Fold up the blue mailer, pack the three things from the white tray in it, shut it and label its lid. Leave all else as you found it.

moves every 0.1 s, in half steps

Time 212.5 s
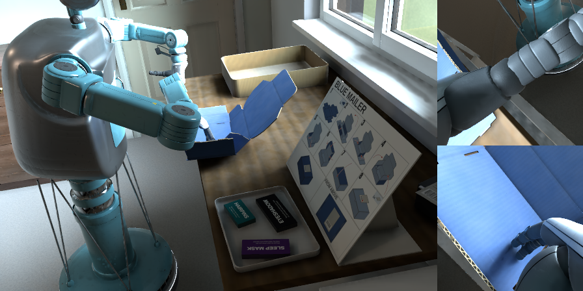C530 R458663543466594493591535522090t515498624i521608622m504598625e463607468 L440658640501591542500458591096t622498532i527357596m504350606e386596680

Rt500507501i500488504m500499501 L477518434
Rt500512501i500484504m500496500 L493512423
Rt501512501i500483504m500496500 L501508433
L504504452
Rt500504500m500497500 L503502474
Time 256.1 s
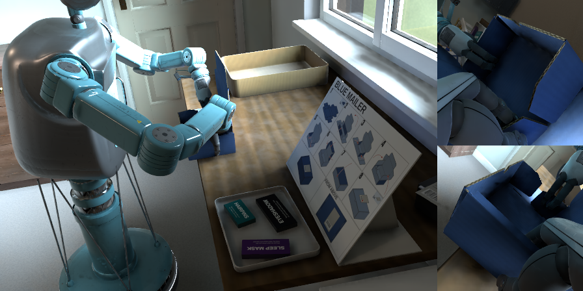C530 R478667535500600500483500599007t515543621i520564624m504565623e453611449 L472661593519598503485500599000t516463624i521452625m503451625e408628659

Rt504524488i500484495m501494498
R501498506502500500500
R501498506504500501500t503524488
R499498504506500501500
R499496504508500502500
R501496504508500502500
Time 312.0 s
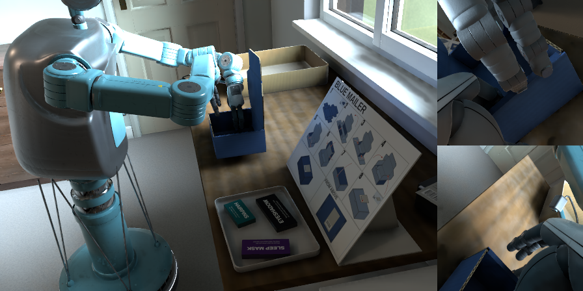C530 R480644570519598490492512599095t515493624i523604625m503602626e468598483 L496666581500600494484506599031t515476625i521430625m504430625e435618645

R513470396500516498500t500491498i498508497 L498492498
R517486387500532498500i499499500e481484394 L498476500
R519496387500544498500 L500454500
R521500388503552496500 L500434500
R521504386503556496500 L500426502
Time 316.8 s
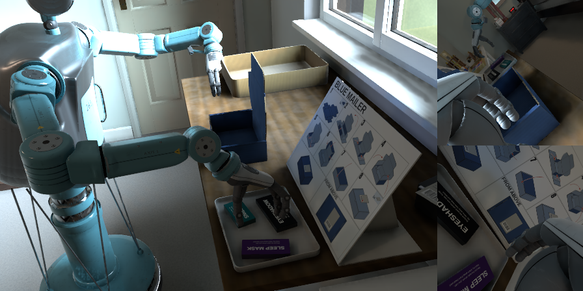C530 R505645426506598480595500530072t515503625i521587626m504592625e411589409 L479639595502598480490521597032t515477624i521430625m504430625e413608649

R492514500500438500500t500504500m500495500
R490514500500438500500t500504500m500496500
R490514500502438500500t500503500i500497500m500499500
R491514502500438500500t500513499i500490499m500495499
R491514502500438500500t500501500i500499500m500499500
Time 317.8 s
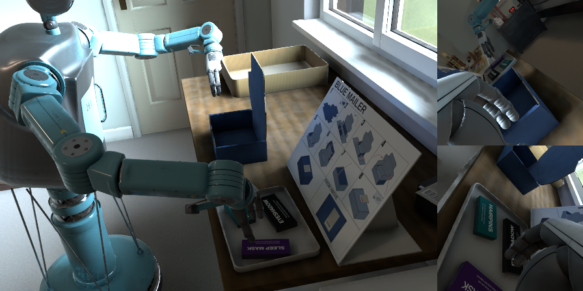C530 R501652427521598497516499599059t515510625i521584625m504584625e423596418 L479640595502598480490520597032t515477624i521430625m504430625e413608649

R498506500498480500500
hold
hold
hold
R500514498i500499500
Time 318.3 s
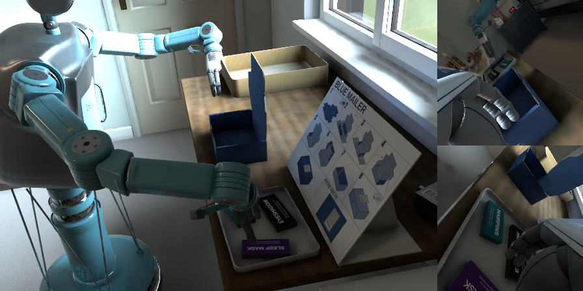C530 R501652427521598499507500600059t515510625i521584625m504584625e426596420 L479639595502598480490521597032t515477624i521430625m504430625e413608649

R500530498
R500544498
R500548498e511512515
R500544500
R500536500
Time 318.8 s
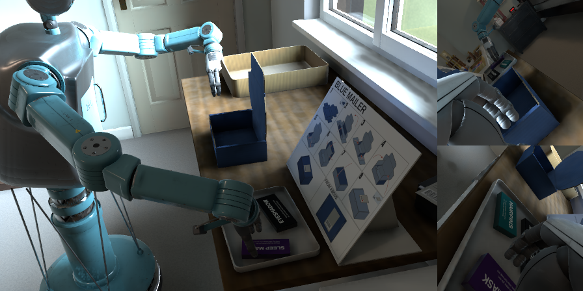C530 R501662427521598499507500600059t515510625i521583625m504584625e428600424 L479639595502598480490521597032t515477624i521430625m504430625e413608649

R500530500
R500520500
R500510500
hold
hold
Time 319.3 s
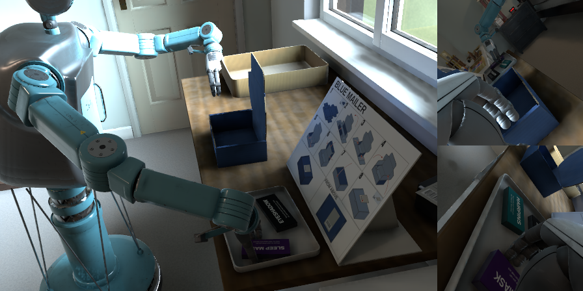C530 R501667427521598499507500600059t515510625i521584625m504584625e430602426 L479640595502598480490521597032t515477624i521430625m504430625e413608649

Rt500502500i500497500m500497500
Rt500504500i500495500m500495500
Rm500495500
Rt500504500i500495500m500495500
Rt500504500i500495500m500495500
Rt500504500i500495500m500495500
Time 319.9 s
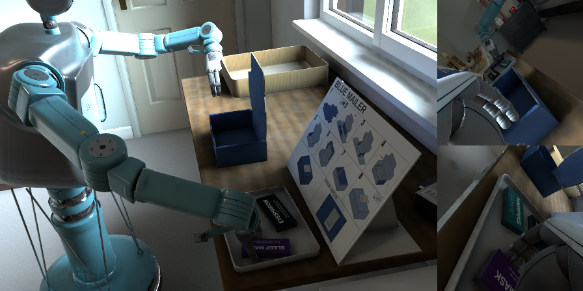C530 R501667427521598499507499600050t516514625i521580625m504578625e430602426 L479640595502598480490521597032t515477624i521430625m504430625e413608649

Rt500504500i500495500m500495500
Rt500499500i500495500m501500500
Ri500495500m500501500
Ri500495500
Rt500504500i500499500m500498500
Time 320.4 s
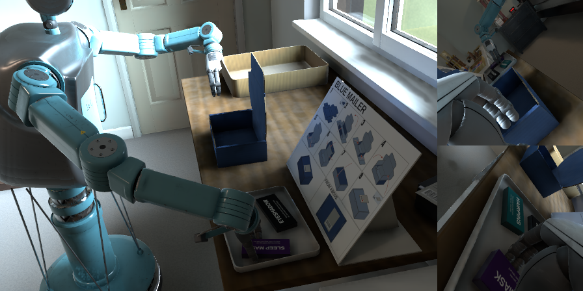C530 R501667427521598499507499600046t515514625i521575626m504576626e430602426 L479640595502598480490521597032t515477624i521430625m504430625e413608649

Rt500510499i500497499m500496499
Rt501515498i500493499m500495499
Ri500492499
R498500500t500514498i500490499m500494499
R498484500m500493499
R500464500
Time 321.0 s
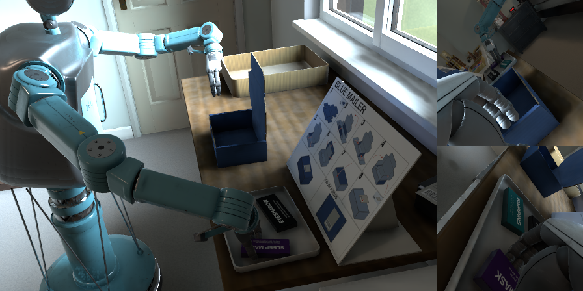C530 R501666427521598498508500600042t515517625i521574626m504574626e429601425 L479640595502598480490521597032t515477624i521430625m504430625e413608649

R501442515i500491498
R500434533500498500500
R495446564500496500500t500510499i500494499m500496499
R493466595500494500500
R491478613500494500500t501512498i500493499m500495498e492492490
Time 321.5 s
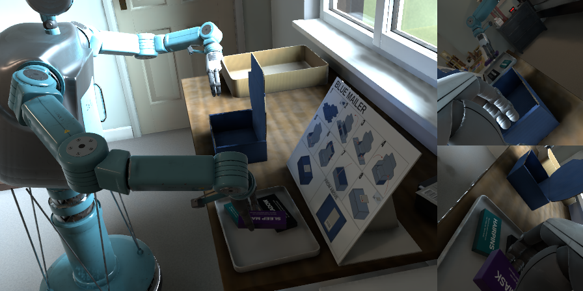C530 R500652440521598498505501600043t515516625i521574625m504574626e423597418 L479639595502598480490521597032t515477624i521430625m504430625e413608649

R490480618502494500500t501514497i500492498e502492498
R490480620502494500500t501515497e511496506
R492480619502494500500e520500514
R492480619502492500500t501514498e526500522
R493480617
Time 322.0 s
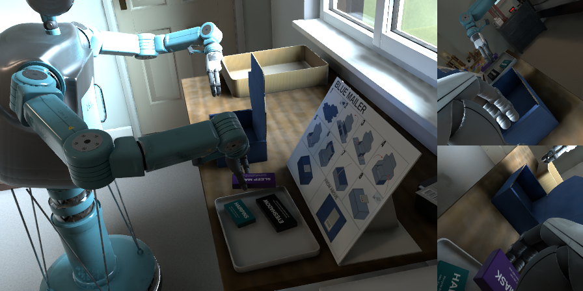C530 R498647471521598500499500600042t516517624i521574625m504574625e426596421 L479640595502598480490521597032t515477624i521430625m504430625e413608649

R491480616500494500500
R490480618500492500500
R490482618
R491486616502494500500e541498549
R487492614502494498500e542496553
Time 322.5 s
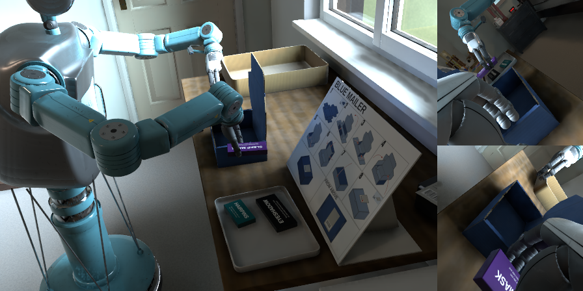C530 R496643503520598501494500600042t516517624i521574625m504574625e437596432 L479640595502598480490520597032t515477624i521430625m504430625e413608649

R487496614502494498500
R485498613500496500500
R485500613500496500500
R485502613500496500500
R486508607500496500500e529502577
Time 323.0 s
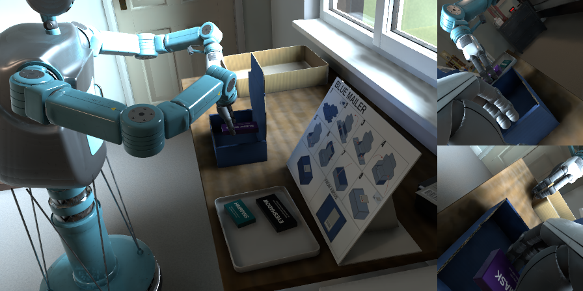C530 R492642533520598502490500599042t516516624i521574625m504574625e447597450 L479640595502598480490520597032t515477624i521430625m504430625e413608649

R490530588500496498500e519510567
R493556566e508524553
R494574542
R496582522
R498576508
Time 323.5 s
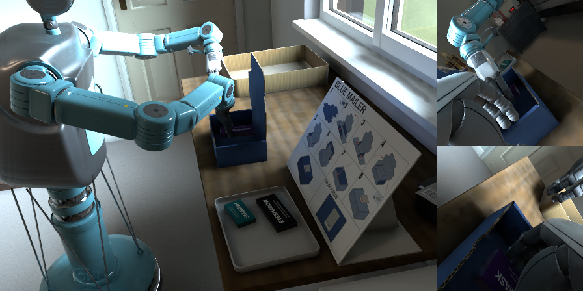C530 R490657549521598502488501599042t516516624i521574625m504574625e449604464 L479640595502598480490521597032t515477624i521430625m504430625e413608649

R500564502
R500542500
R500524498
hold
R500502500
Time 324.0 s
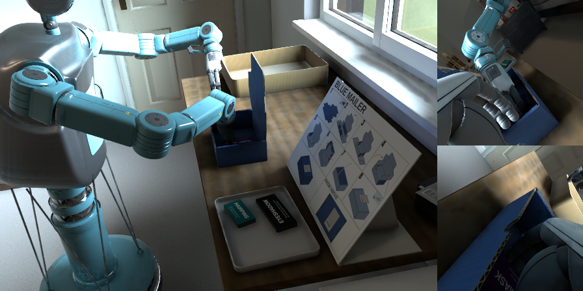C530 R490667549521598503488500599042t516516624i521574625m504574625e447609465 L479640595502598480490521597032t515477624i521430625m504430625e413608649

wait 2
R500500500t500507499i500496499m500497499
R500494500t500501500i500500501m500499500
R500474500t500499500i500501500m500501500
R500450500t500499500i500501500m500502500
R500424500t500498500i500502500m500502500e513458488
R501412494500502502500t500498500i500503500m500503500e513450484
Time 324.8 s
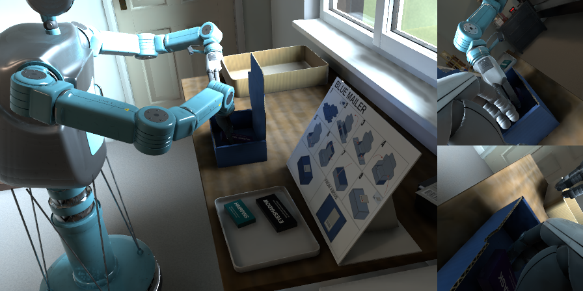C530 R490657549521598502488500599047t516514624i521576625m504576625e449604464 L479640595502598480490521597032t515477624i521430625m504430625e413608649

R504422468500510502500t500493500i500508500m500509500
R508442440500520500500t500495500
R513466407500530500500
R515484387500538500500i500502500
R517490375500542500500
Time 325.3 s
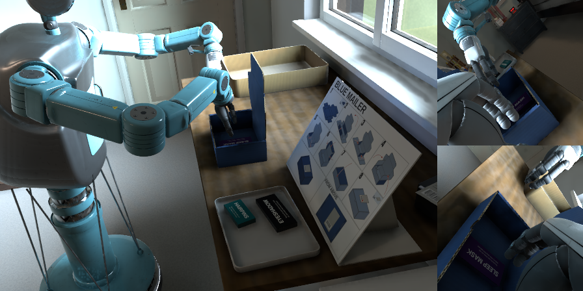C530 R492644531521598498509500600061t515508624i521584625m504585625e445597446 L479640595502598479490521597032t515477624i521430625m504430625e413608649

R515492375500542500500e451482408
R513496374500542502500e448482416
R513502376500546502500e444486423
R509514375500550500500
R507520375500552500500
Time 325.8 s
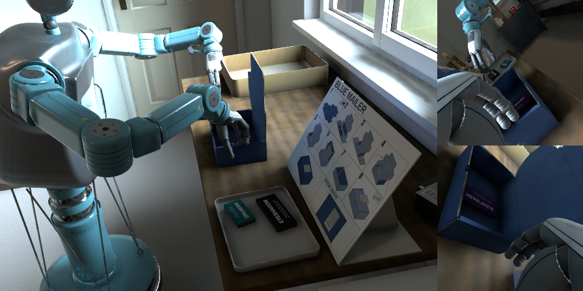C530 R495644497518598490549500587061t515508624i521584625m504585625e431593424 L479640595502598479490521597032t515477624i521430625m504430625e413608649

R505524376500554500500
R505526376500554500500
R503526376498554500500
R504524380498554502500
R504520401500544500500
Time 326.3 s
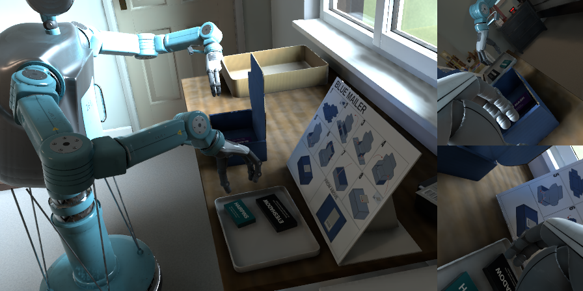C530 R496650464511598482585500553061t515508624i521584625m504585625e416593413 L479639595502598480490521597032t515477624i521430625m504430625e413608649

R502514429500532500500
R501508464
R500502488498504500500
hold
hold
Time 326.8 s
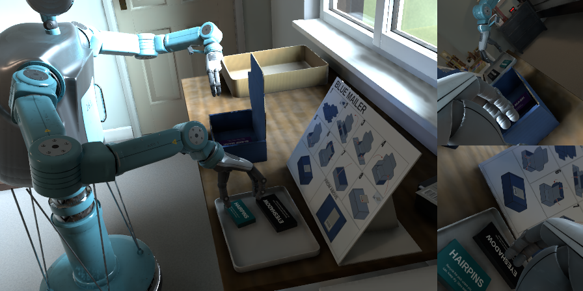C530 R496652454508598481592500540061t515508624i521584625m504585625e413592411 L479640595502598480490521597032t515477624i521430625m504430625e413608649

hold
hold
R502500502
hold
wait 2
R500520500
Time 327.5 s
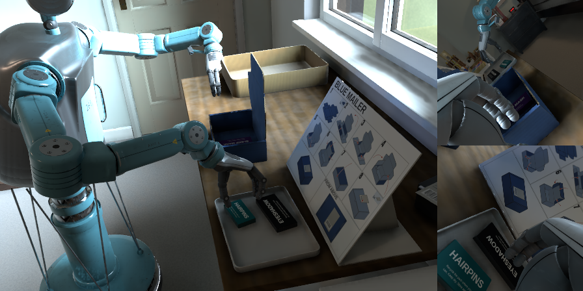C530 R497653454509598481591500540061t515508624i521584625m504585625e413592411 L479639595502598480490521597032t515477624i521430625m504430625e413608649

R500540500e504506503
R500556500e507512506
R500558500e509516508
R498550500
R500532500
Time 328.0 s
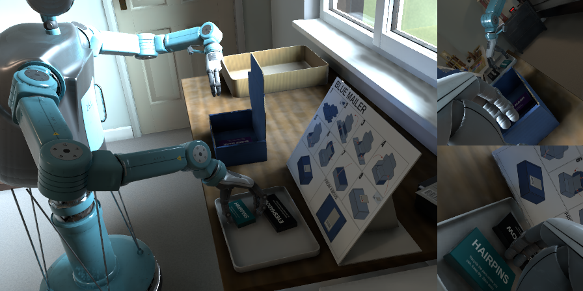C530 R497666454508598481591500540061t515508624i521584625m504585625e415596412 L479639595502598480490521597032t515477624i521430625m504430625e413608649

R500516500
R500506500
hold
hold
Rt500506500i500495500m500495500
hold
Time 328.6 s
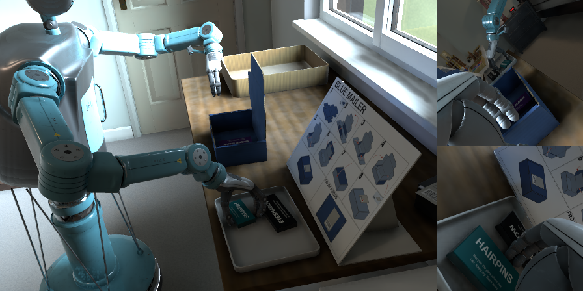C530 R497667454509598481591499540057t516511624i521583625m504582625e415597413 L479640595502598480490521597032t515477624i521430625m504430625e413608649

Ri500495500m500495500
Rt500504500i500495500m500495500
Rt500504500i500495500m500495500
Rt499504500i500495500m500495500
Rt499499500i500495500m501500500
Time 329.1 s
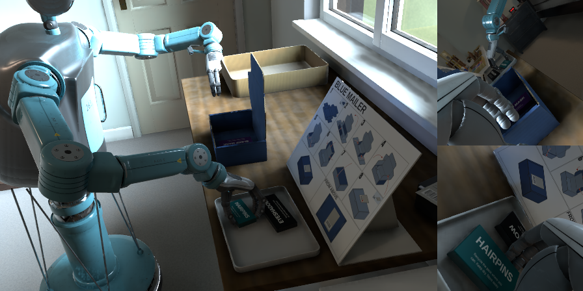C530 R497667454509598481591499540048t515515625i521578625m504577626e415597413 L479640595502598480490521597032t515477624i521430625m504430625e413608649

Ri500495500
Rt500499500
Ri500495500
Rt500505500i500498500m500498500
Rt501510499i500496499m500497499
Rt501515498i500493499m500495499
Ri500492499
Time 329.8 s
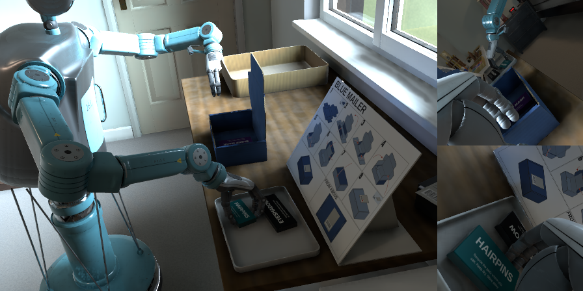C530 R497667454509598481591499540046t515516624i521576625m505577625e415597413 L479640595502598480490521597032t515477624i521430625m504430625e413608649

R498492500t500513498i500490499m500494499
R498474500
R501452506500498500500
R500436518500492500500
R498436542500478502500
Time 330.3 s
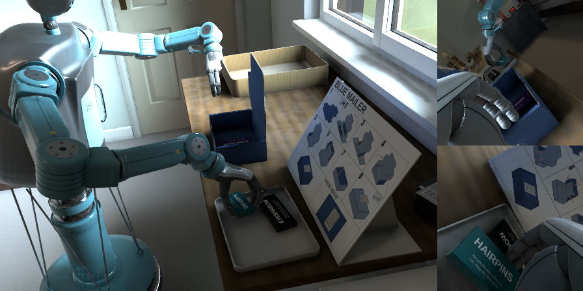C530 R497658456509598481590500543045t515516624i521575625m505576625e414594412 L479639595502598480490521597032t515477624i521430625m504430625e413608649

R497450573500460502500
R499464598500448500500
R499470606500444500500
R497472607502442500500
R497472606502442500500e551496539
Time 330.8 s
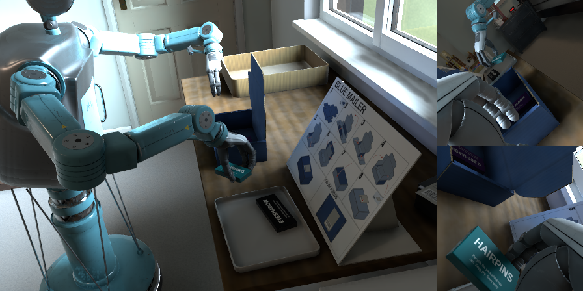C530 R496649477515598486567500574045t515516624i521575625m505576625e423593417 L479640595502598480490520597032t515477624i521430625m504430625e413608649

R499472606500444500500
R500474608500444500500
R504480609500450500500
R511490608500460500500
R515496609502468500500
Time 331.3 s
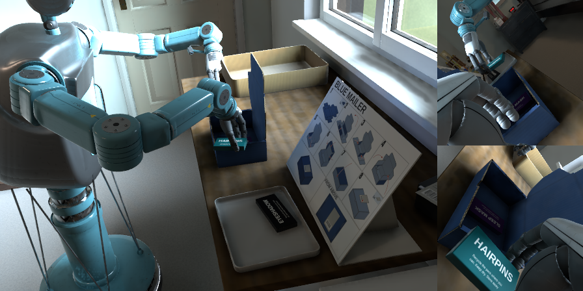C530 R497642509520598495521501598045t515516624i521575625m505576625e439594433 L479639595502598480490520597032t515477624i521430625m504430625e413608649

R519498610502470500500e553502590
R520498610500472498500
R518500612500472498500
R515510605500474500500
R513522595500480500500
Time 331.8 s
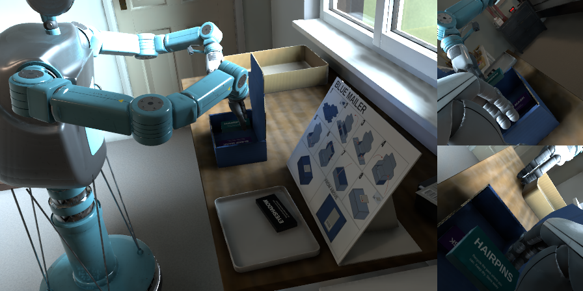C530 R502643539520598501494500600045t515516624i521575625m505576625e450596460 L479640595502598480490520597032t515477624i521430625m504430625e413608649

R508544573500486498500
R502568549
R499578526
R498572510e492530519
R500552502e496518511
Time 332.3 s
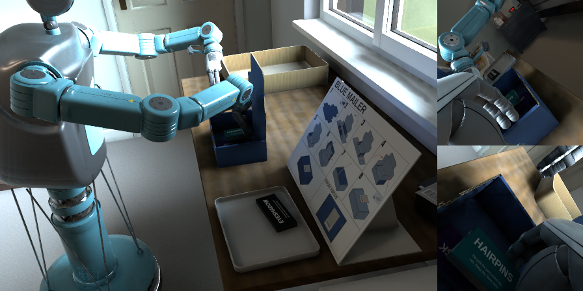C530 R503659551521598502488500599045t515516624i521575625m505576625e450604475 L479640595502598480490520597032t515477624i521430625m504430625e413608649

R500530500
R500516500
hold
hold
R500500500t501510499i500493499m500496499
R500494500t500503500i500498500m500499500
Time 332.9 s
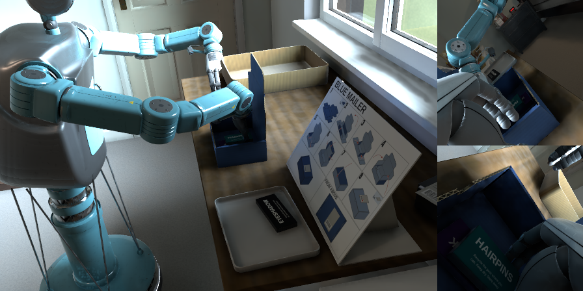C530 R503663551521598503488500599045t515516624i521575625m505576625e450605476 L479640595502598480490521597032t515477624i521430625m504430625e413608649

R500474500t500499500i500501500m500501500
R500452498t500499500i500501500
R501432496t500499500i500502500m500502500
R499422485500504502500t500498500i500502500m500503500
R493436454500516502500t500495500i500507500m500506500
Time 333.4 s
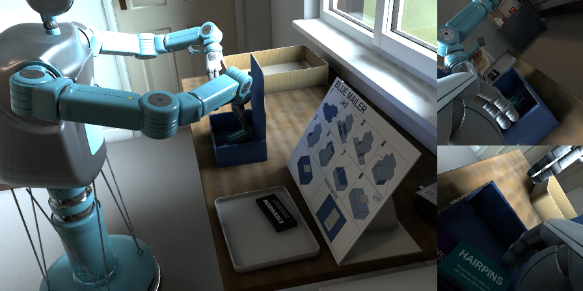C530 R502650550521598502489500599050t515513624i521578626m505579625e451599472 L479640595502598479490521597032t515477624i521430625m504430625e413608649

R488460420500528500500t500491500i500511500m500510500e490474400
R483480394500536500500t500493500e477480381
R481488384500540502500e465484381
R480492380500540502500i500501500e454486387
R482492378500542500500e446486395
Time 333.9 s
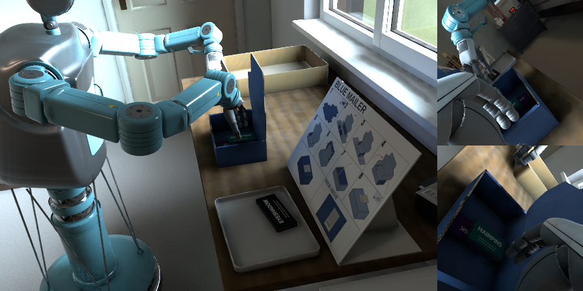C530 R498643523521598495521500598068t515505625i521588626m505588625e444594443 L479640595502598479490521597032t515477624i521430625m504430625e413608649

R492498380500544500500e445490411
R505504385500546502500e449492428
R524512391500550502500e459496449
R540520396500554500500e468502465
R548524395500556500500e478504477
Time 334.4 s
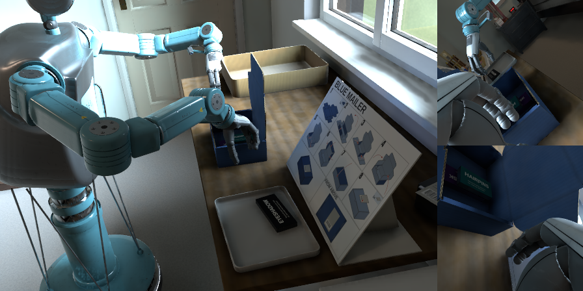C530 R501645492516598487561500579069t515505624i521588626m505588625e432592425 L479640595502598480490521597032t515477624i521430625m504430625e413608649

R552524396500556500500e485504485
R552526396500556500500
R549524400498554500500
R539520416498546500500
R528514440498532500500
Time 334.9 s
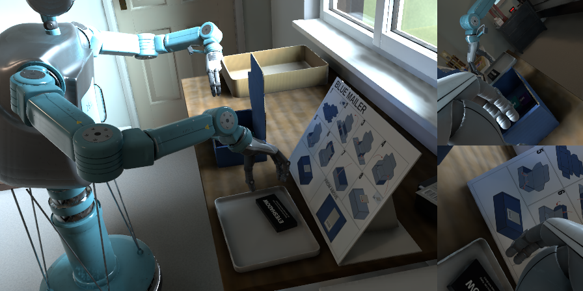C530 R514651465508598481591500540069t515505624i521588626m505588625e429594423 L479639595502598480490521597032t515477624i521430625m504430625e413608649

R515508468500516500500
R506502491500506500500
hold
hold
R500520500
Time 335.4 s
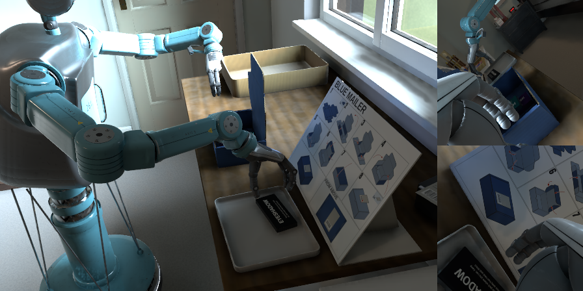C530 R516652461506598480594500533069t515505624i521588626m505588625e430595423 L479640595502598480490521597032t515477624i521430625m504430625e413608649

R500542500
R500558500
R500560502
R498548500
R498532500
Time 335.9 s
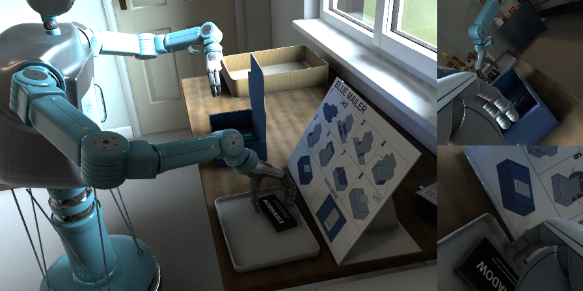C530 R516665461506598480594501533069t515505624i521588626m505588625e430600425 L479640595502598480490521597032t515477624i521430625m504430625e413608649

R500516500
hold
hold
Rt500502500i500498500m499497500
Rt500505500i500496500m500495500
Ri500496500m500495500
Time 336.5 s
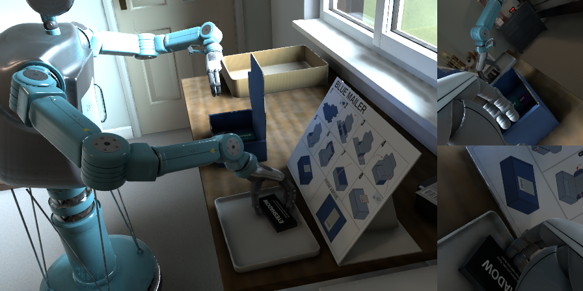C530 R516667461507598481594500533065t515507625i521587625m504585625e430601425 L479640595502598480490521597032t515477624i521430625m504430625e413608649

Rt500504500i500495500m500495500
Rt500504500m500495500
Rt500504500i500495500m500495500
Rt500504500i500495500m500495500
Rt500499500m500500499
Ri500495500m500501500
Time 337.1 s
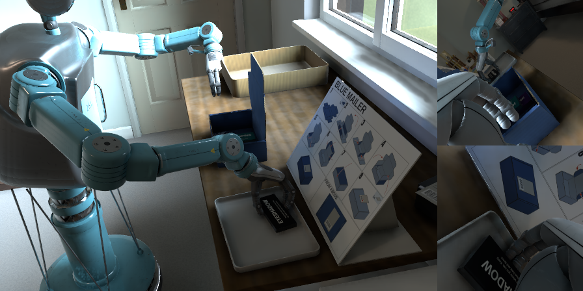C530 R516667461507598481594500533056t515510625i521583625m504580625e430601425 L479640595502598480490521597032t515477624i521430625m504430625e413608649

Ri500495500
hold
Ri500495500
hold
Ri500495500
Rt500504500i500498500m500498500
Rt501509499i500496499m500497499
Rt501514499i500492499m500495499
Rt501513499i500491499
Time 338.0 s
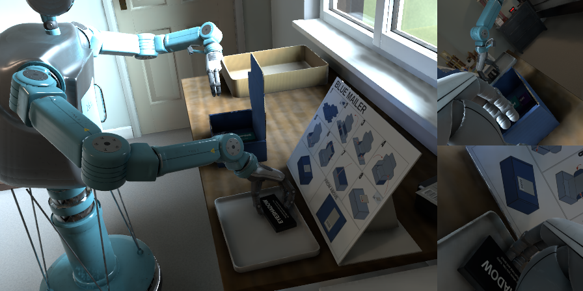C530 R516667461507598481594500533052t515512624i521579625m504579625e430601426 L479640595502598480490521597032t515477624i521430625m504430625e413608649

R498500500t500513499i500489499m500494499e502492500
R498484500
R498464502m500494499
R495440513t500514499
R486430530500502500500
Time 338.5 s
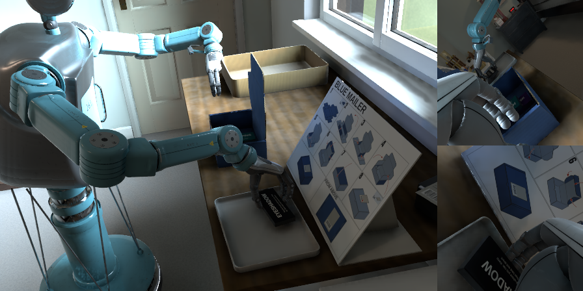C530 R515660462507598480594500533051t515512625i521577625m504578625e430598424 L479640595502598480490521597032t515477624i521430625m504430625e413608649

R472438560500508500500
R458456585500510500500
R453464603500510500500e527494526
R450466604500512500500e535494538
R450468606498512500500e539498547
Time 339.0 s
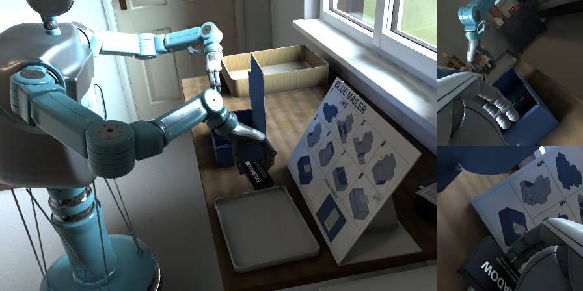C530 R505648484505598480597500525051t515512625i521577625m504578625e435595429 L479640595502598480490521597032t515477624i521430625m504430625e413608649

R452470607500510502500e543502560
R462476609500510502500e546504573
R473482611500508500500e548504585
R485492613500506500500e546506597
R495496615500504500500e540506606
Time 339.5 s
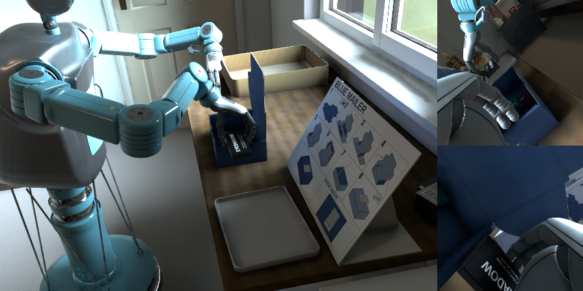C530 R496642513504598479599500517051t515512625i521577625m504578625e447596449 L479640595502598480490520597032t515477624i521430625m504430625e413608649

R498500618500504500500e532504613
R499502616500504500500e524502615
R499504614500504500500e514502613
R498510608500504500500e504504609
R497534587e494514589
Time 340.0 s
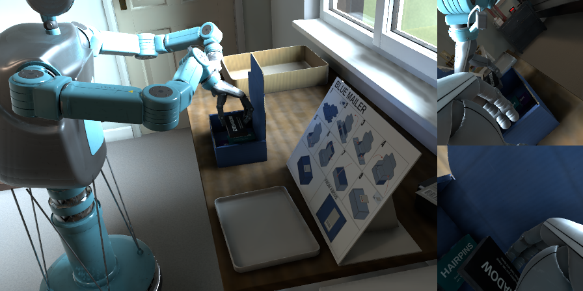C530 R495643544502598479599501513051t515512625i521577625m504578625e452597479 L479640595502598480490520597032t515477624i521430625m504430625e413608649

R496558562e487526565
R497570536502500498500e486532538
R498566518
R499546506
R500524502
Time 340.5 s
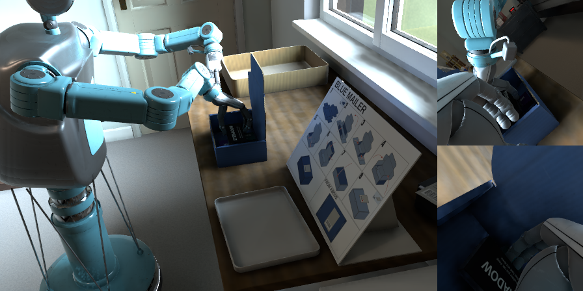C530 R495658553502598479599500512051t515512625i521577625m504578625e449604490 L479640595502598480490521597032t515477624i521430625m504430625e413608649

R500508500
hold
hold
R500500500t501511499i500493499m500497499
R500494500t500504500i500498500m500499500
R500478500t500499500i500501500m500501500
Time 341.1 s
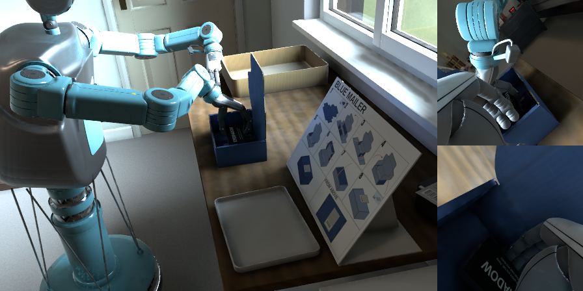C530 R494659554503598480599500512051t515512625i521578625m504578625e449604490 L479640595502598480490521597032t515477624i521430625m504430625e413608649

R500464500t500499500i500501500m500501500
R500460500t500498500i500502500m500502500
R500466500t500498500i500502500m500503500
R500480500t500497500i500505500m500505500
Rt500499500
